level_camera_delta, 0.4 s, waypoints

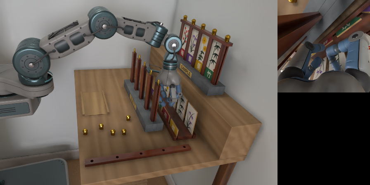R 164 504 790, 3 99 -14, 97 0 25, 15, tips 0 -8 156, 21 0 125, 0 26 157, -21 0 125. Base. Camera 595, 5 50 86, 100 -9 0

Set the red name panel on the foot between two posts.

R500548498501500499499t500499501i500500500m500500500r500500500 B500500500
